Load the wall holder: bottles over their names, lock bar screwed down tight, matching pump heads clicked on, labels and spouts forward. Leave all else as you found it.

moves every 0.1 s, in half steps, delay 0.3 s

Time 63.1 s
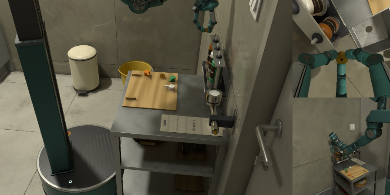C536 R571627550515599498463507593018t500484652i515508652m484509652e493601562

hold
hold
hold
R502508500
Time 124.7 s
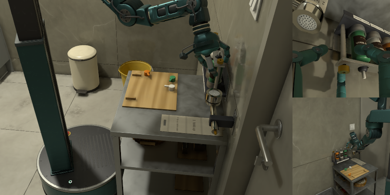C536 R565636485545588514516477596062t500462653i532518652m463522653e486600524

R481500492m509495498
R480500496m510494498
R478500502m510494497
R479500508
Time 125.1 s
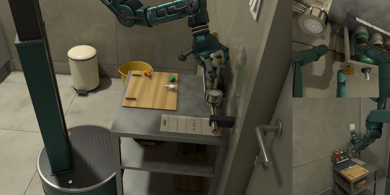C536 R563636482545588514516477596061t500462653i532518652m464521653e485600523

R483500514
R487500515m500500501
R491500515m496503502
R495500514m495503502
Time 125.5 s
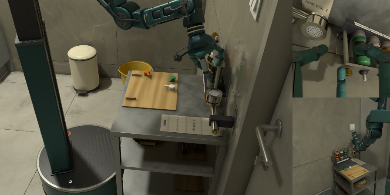C536 R559636482545588514516477596054t500462653i532518652m473516651e483602522

R497502516m494503501
R502502518m493504501
R508500517
R514500517m494504501
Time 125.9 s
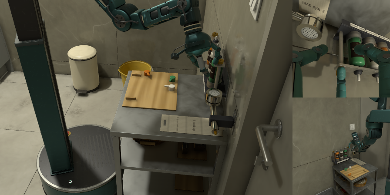C536 R557636485545588514516477596054t500462653i532518652m472516652e481605524

R517500512m493504502
R521502508m492505502
R524502504m491505503
R526502498m489506503
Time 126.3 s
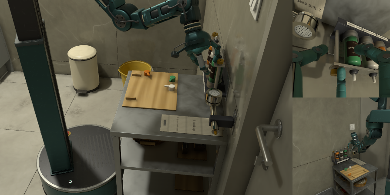C536 R558636488545588514516477596055t500462653i532518652m472516651e481606526

R523500492m490506502
R521500486m492505501
R523498486
R521498490m502499500
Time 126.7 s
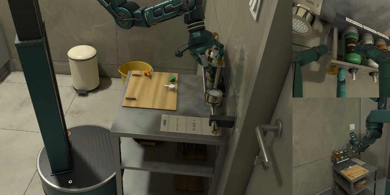C536 R562636490545588514515477596059t500462653i532518652m466520653e484604527

R514498497m505497499
R506500501m506496499
hold
hold
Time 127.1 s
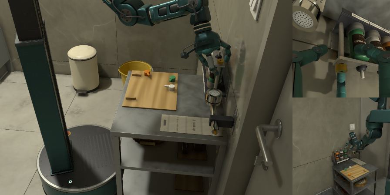C536 R567636487545588514516476596062t500462653i532518652m462522654e487600525

R493500489
R486498481
R486498481
R488500483m502499499
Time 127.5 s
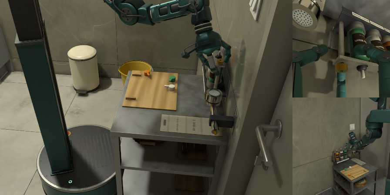C536 R567636487545588514516477596058t500462653i532518652m467519653e487599525

R487500485m504498499
R483500488m506497499
R481500490m507496498
R479500494m508495498
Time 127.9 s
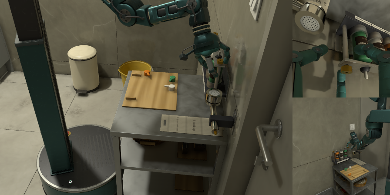C536 R565636483545588514516477596061t500462653i532518652m463521653e486599523

R478500502m509495498
R477500508m509495498
R481500514
R484502520
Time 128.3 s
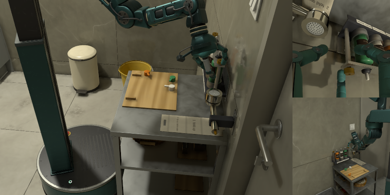C536 R562636481545588514516477596060t500462653i532518652m465520653e484601522

R488502521
R496500518m500500501
R499502516m497502501
R501502514m495503501
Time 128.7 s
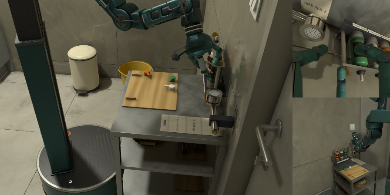C536 R558636483545588514517476596055t500462653i532518652m471517651e482604523

R507502515m494504501
R514500517m493504502
R517500514m492505502
R521500510m491505502
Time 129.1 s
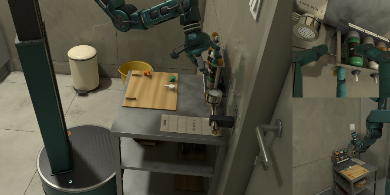C536 R557636486545588514516476596054t500462653i532518652m472516651e481606525

R522500504m490506502
R524500498m489506502
R523500492m490506502
R521498486
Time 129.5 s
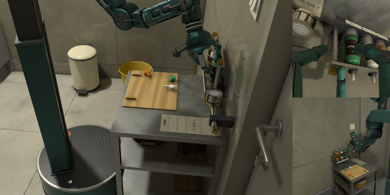C536 R559636489545588514516477596054t500462653i532518652m472516651e482605527

R514498483
R508500483m502499500
R505500486m505497499
R501498486m507496499
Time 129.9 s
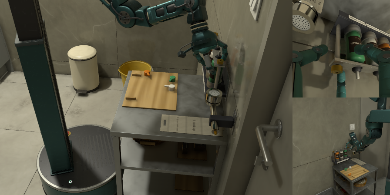C536 R564636488545588514516477596063t500462653i532518652m461522654e485602526

R497500484m507496499
R492500483m507496498
R489500485m507496498
R485500487m508495498
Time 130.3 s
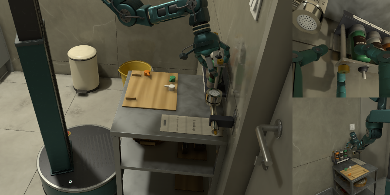C536 R565636485545588514516477596062t500462653i532518652m463522653e486600524

R481500492m509495498
R478500498m509495498
R478500502m509495498
R479500508
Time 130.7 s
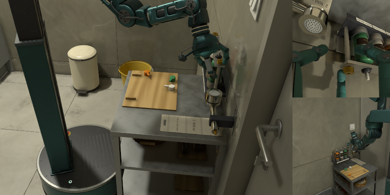C536 R563636482545588514516477596060t500462653i532518652m464521653e485600522

R483500514
R487500515m499500500
R493500515m496502501
R495500514m495503501
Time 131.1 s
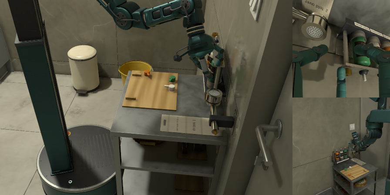C536 R560636481545588514516476596054t500462653i532518652m472516651e483602523

R497502516m494503501
R504502518m494504502
R510500517m494503502
R514500517m493504502
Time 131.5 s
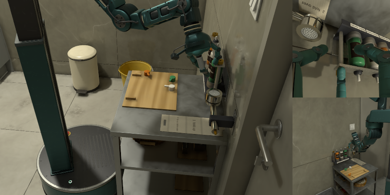C536 R557636485545588514516477596055t500462653i532518652m472516651e481605524

R517502512
R521502508m491505502
R524502504m490506502
R526500498m489506502
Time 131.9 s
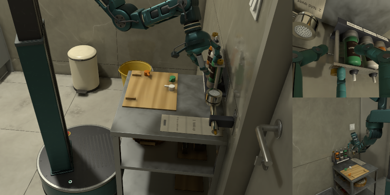C536 R558636488545588514516477596055t500462653i532518652m472516652e482606526

R523500492m490506502
R519500486
R515498485
R509498485m503498499
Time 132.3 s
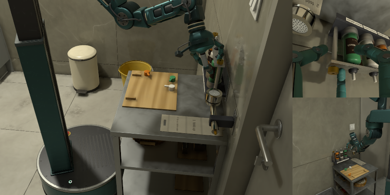C536 R562637490545588514515477596059t500462653i532518652m466520653e484604527

R505498486m506497499
R501500486m506496499
R497502484m506496499
R492500483m507496499
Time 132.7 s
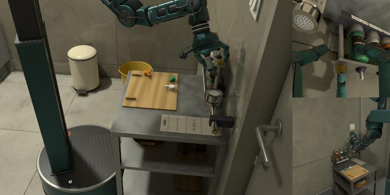C536 R565636486545588514516476596062t500462653i532518652m462522654e486601525

R488500483m507496498
R485498487m508495498
R481498492m509495498
R480500496m509495498
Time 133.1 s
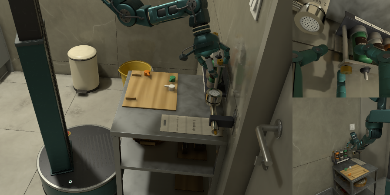C536 R565637483545588514516477596061t500462653i532518652m463521653e486599523

R478500502m509495497
R479500508m507496498
R483500514
R487500515m501500500
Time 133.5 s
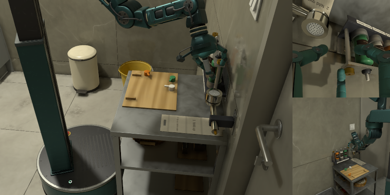C536 R562637481545588514516477596057t500462653i532518652m468518652e484601522

R491500515m496502501
R495500514m495503502
R497502516m495503502
R502500518m494504502
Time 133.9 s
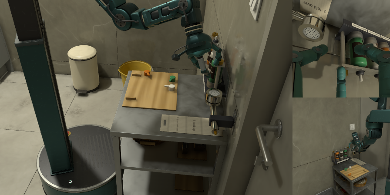C536 R558636483545588514516477596053t500462653i532518652m473515651e482604524

R508500517m494504501
R514500517m494504501
R517502514m493504501
R521502508m491505502
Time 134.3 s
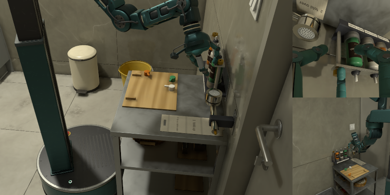C536 R557636487545588514516477596055t500462653i532518652m471517652e481606525

R522502502
R524500498m489506502
R523500492
R523500486m491505502
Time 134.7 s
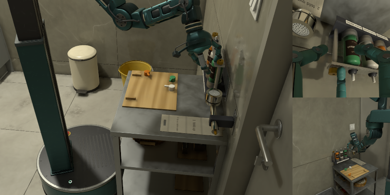C536 R560636489545588514516476596055t500462653i532518652m472516651e482605527

R523498486
R523498490m501500500
R516498497m505497499
Rm506496499
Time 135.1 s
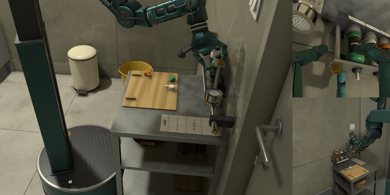C536 R564637488545588514516477596062t500462653i532518652m462522654e485602526

Rm505497499
hold
R498500496
R493500489
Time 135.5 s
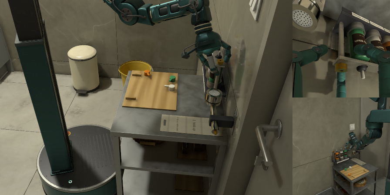C536 R567636487545588514516477596059t500462653i532518652m466520653e487599525

R488500483
R488500481
R486500483
R487500485m504498499
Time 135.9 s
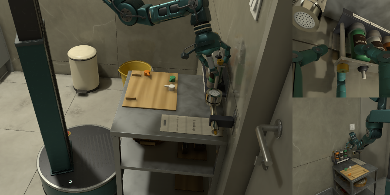C536 R566636486545588514516477596059t500462653i532518652m466519653e487599525

R485500487
R481498490m507496498
R478500496m508495498
R478500502m509495498
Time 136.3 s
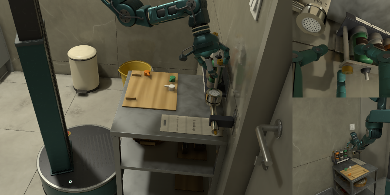C536 R564637483545588514516477596061t500462653i532518652m463521653e486599523

R479500508m509495498
R481500514
R486500517
R492500517m499500500
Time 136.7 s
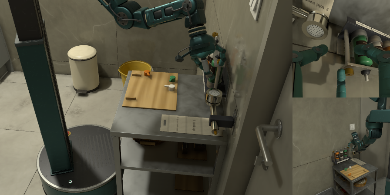C536 R561636481545588514517477596057t500462653i532518652m468518652e484601522

R495500514m496502501
R499502514m495503501
R503500516m494503502
R508500517m493504502
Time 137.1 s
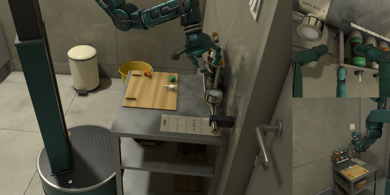C536 R558636484545588514516477596054t500462653i532518652m473516651e481605524

R512500517m493504502
R517500514m493504502
R521502510m492505502
R522502502m491505502
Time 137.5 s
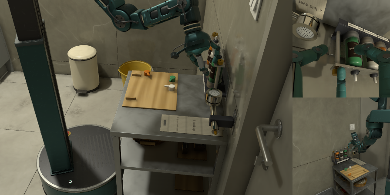C536 R558636487545588514516477596055t500462653i532518652m472516651e481606526

R524500498m490506502
R523500492
R523500486m491505501
R525498486
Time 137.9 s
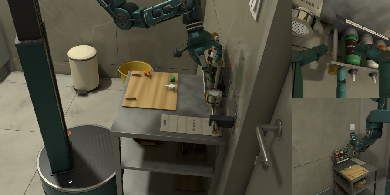C536 R560637490545588514515476596056t500462653i532518652m470517652e483605527

R523498490m499500500
R516498497m505497499
Rm506496499
Rm506497499
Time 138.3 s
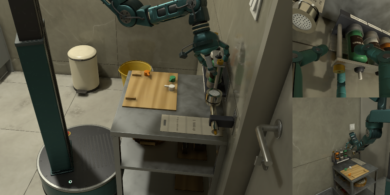C536 R566637487545588514516476596063t500462653i532518652m461523653e486601525

hold
R498500496
R493500489
R488500483
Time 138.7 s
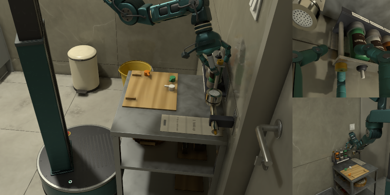C536 R567636487545588514516477596059t500462653i532518652m467519652e487599525

R488500481
R486500483
R485500485m504498499
R483500488
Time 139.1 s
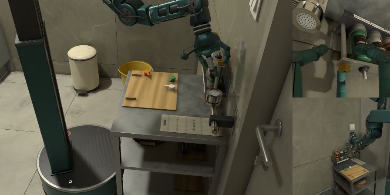C536 R566637485545588514516477596060t500462653i532518652m465520653e487599524

R481498492m507496499
R480498496m508495499
R478500502m509495498
R477500508m509495498
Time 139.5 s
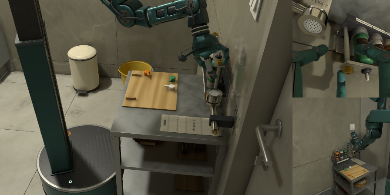C536 R563637482545588514516477596062t500462653i532518652m463522653e485600523

R479500514m508495498
R484502520
R490502521m503498499
R495500516m497502501
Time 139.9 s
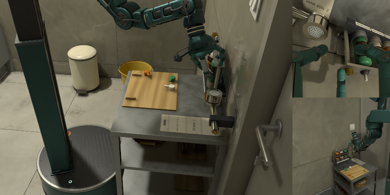C536 R560636481545588514517477596057t500462653i532518652m468518652e483602522

R499502514m495503501
R501500514m494503501
R503500510m494503501
R503500506m494504501
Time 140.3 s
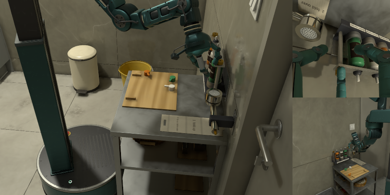C536 R558636485545588514516477596054t500462653i532518652m472516651e481605524

Rm493504502
hold
R504500502m493504502
R511500509m493504502
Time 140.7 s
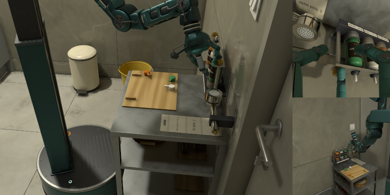C536 R557636487545588514516477596056t500462653i532518652m470517651e481606525

R515500515m492504502
R515502515m491505502
Rm489506502
Rm488507502
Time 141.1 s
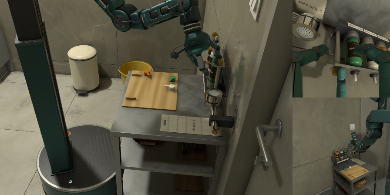C536 R558636487545588514516477596055t500462653i532518652m472516652e481606526

Rm487508502
R508502501m486508502
Rm485509503
R518500504m484509503
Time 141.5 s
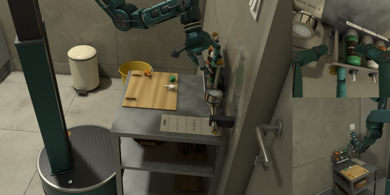C536 R558636488545588514516477596054t500462653i532518652m472516651e482606526

R527500506m483510503
R524502504
R520502502m480512503
Rm478513503
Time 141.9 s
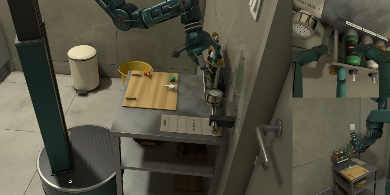C536 R559636489545588514516476596054t500462653i532518652m472516651e482605526

Rm477513503
R516502501t500503500i498499500m490506503
R504496502499500506500t500505500i496498500m497502502
R492488503495500514500t500505500m499500502
